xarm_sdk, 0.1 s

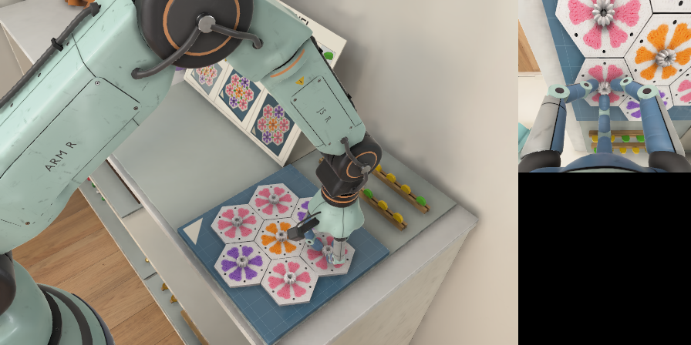R 473 -109 45, -1 0 -100, 51 86 -1, 20, tips 0 -19 146, 16 9 146, -15 8 146. Base. Camera 74 -425 776, 41 54 -73, 79 -61 -1
arm.set_servo_cartesian([473.1, -109.0, 44.6, -179.6, -0.7, 149.6])
arm.set_gripper_position(122)
arm.move_thumb(0.0, -18.7, 146.0)
arm.move_index(16.2, 9.1, 146.3)
arm.move_middle(-15.3, 8.2, 146.2)
base.move(0.0, 0.0, 0.0)

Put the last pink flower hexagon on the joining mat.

arm.set_gripper_position(143)
arm.move_thumb(0.0, -20.1, 146.1)
arm.move_index(17.8, 10.3, 146.3)
arm.move_middle(-16.9, 9.4, 146.2)
base.move(-0.1, 0.1, 0.0)
